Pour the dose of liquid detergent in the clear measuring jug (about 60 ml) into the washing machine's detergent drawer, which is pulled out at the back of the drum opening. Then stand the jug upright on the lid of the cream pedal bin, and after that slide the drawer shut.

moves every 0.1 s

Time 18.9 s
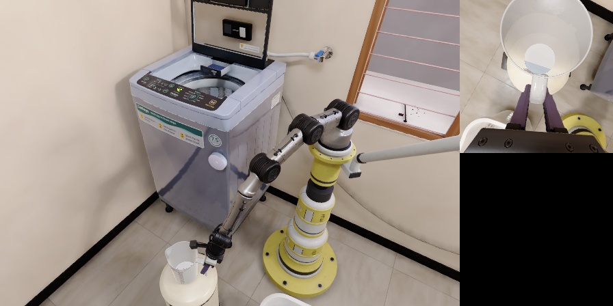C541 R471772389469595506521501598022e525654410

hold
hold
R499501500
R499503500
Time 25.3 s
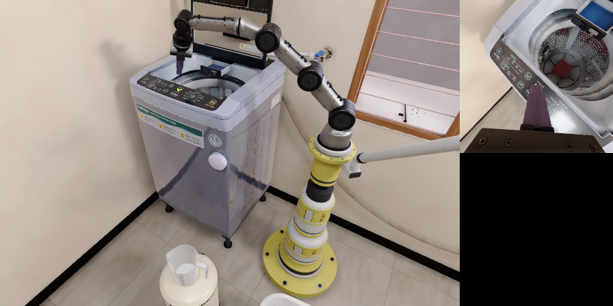C541 R447628529480590538598519508000e529579483

R518519572512510493500
R520524568512509492500
R521528563512508491500
R521529554510506492500
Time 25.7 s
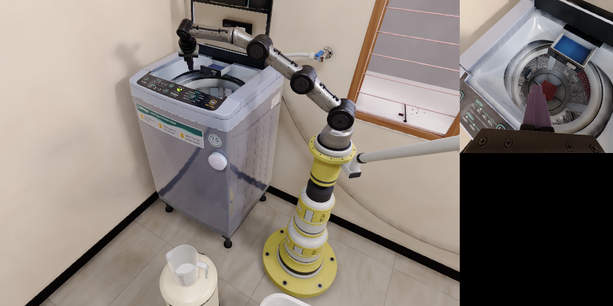C541 R456638559497584555600506497000e524592495

R520529545508504494500
R518527536505502496500
R516525528
R511518519501500500500
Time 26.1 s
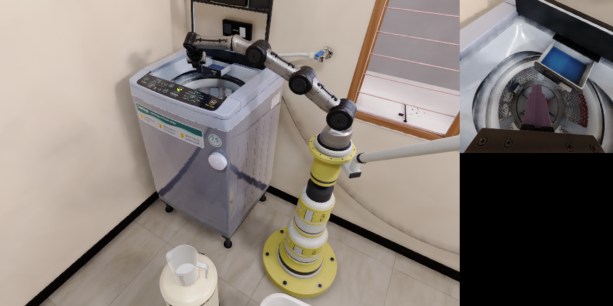C541 R464651576505579561600500493000e525598502

R507511511
R504506504
hold
hold
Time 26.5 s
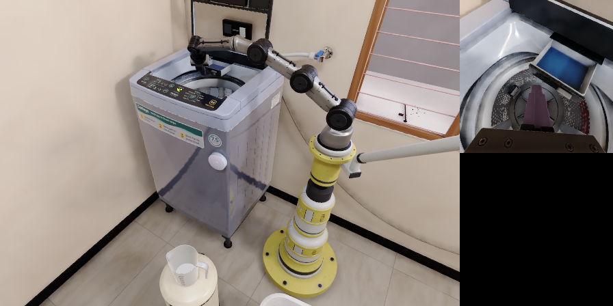C541 R466654579504579561600500493000e526597503

hold
R501499502
R503499505
R507499509
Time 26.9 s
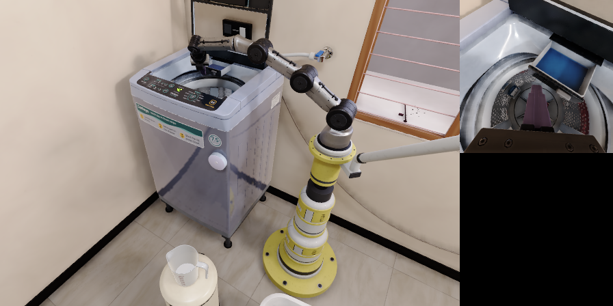C541 R467653580504579561600500493000e526597504

R510498512
R512498515
R513499517
R513500518
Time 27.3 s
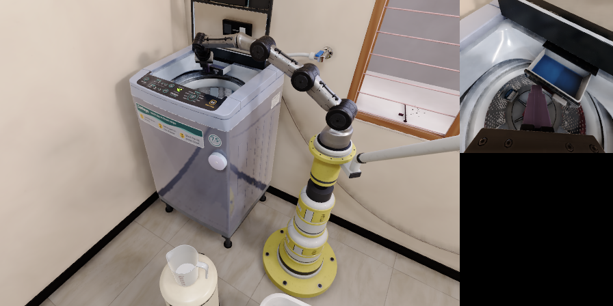C541 R471653586504579561600500493000e529596507

R513500519
R512500518
R512500518
R511500517
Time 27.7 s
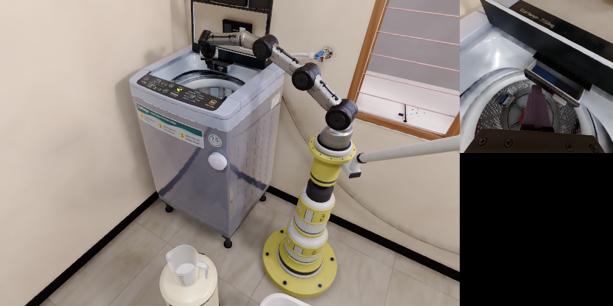C541 R477653594504579561600500493000e532596511

R510500515
R507500511
R505500507
R502500503
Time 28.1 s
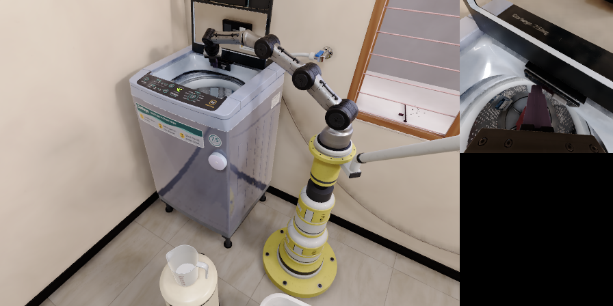C541 R480653599504579561600500493000e533597514

R501500501
hold
hold
hold
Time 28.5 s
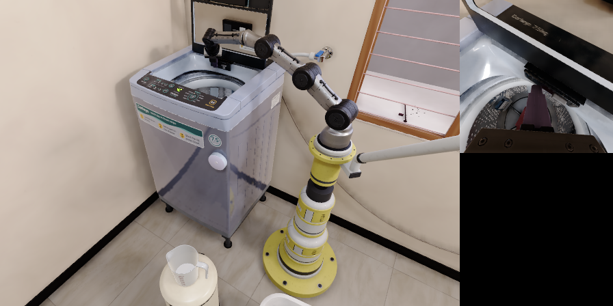C541 R480653599504579561600500493000e534597514

hold
hold
R501500501
R501500502
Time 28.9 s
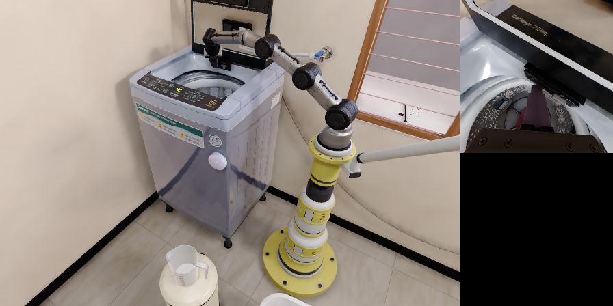C541 R480653599504579561600500493000e534597514

R502500502
R501500502
R501500502
R501500502
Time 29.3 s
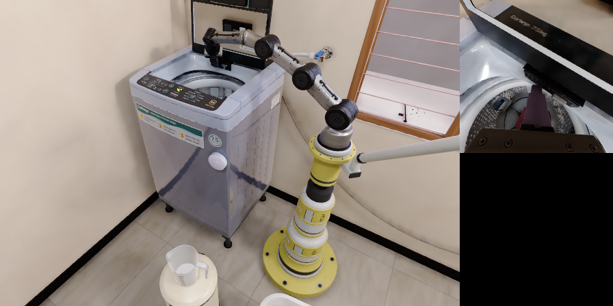C541 R481653600504579561600500493000e534597515

R502500503
hold
R502500504
R503500504
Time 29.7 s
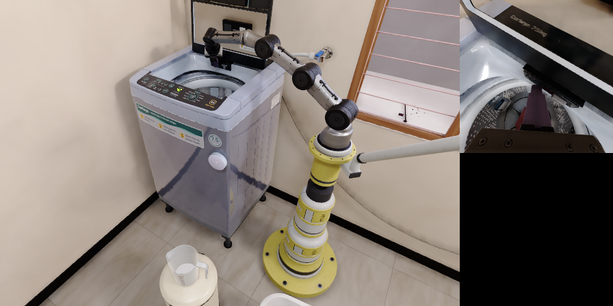C541 R481653600504579561600500493000e534597515

R500500500500500500500
hold
hold
hold
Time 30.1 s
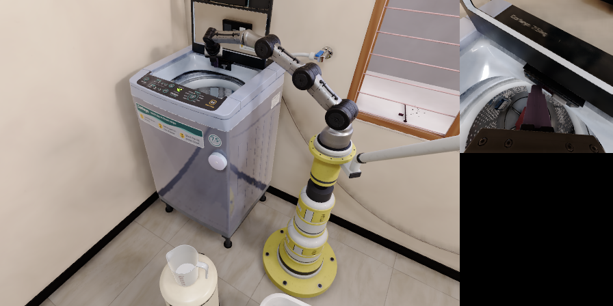C541 R481653600504579561600500493000e534597515

hold
hold
R498498497
R495496493501500500510
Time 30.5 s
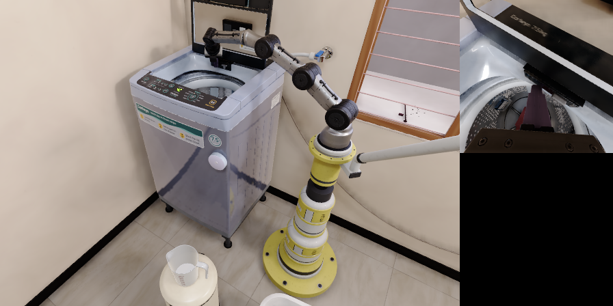C541 R481653600504579561600500493000e534597514

R490492485501500500506
R487489479500500500510
R489483476
R492478475500500500528
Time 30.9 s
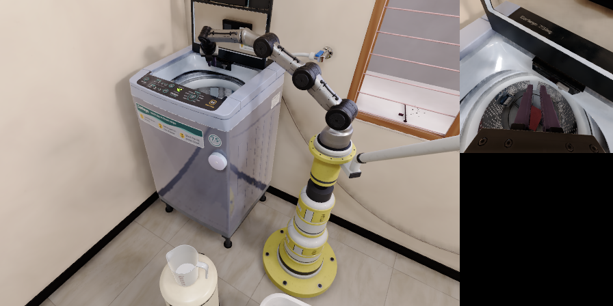C541 R476648591504579561600500493015e532593509

R495471473
R496467470500500500530
R498464470
R499466471499500499524
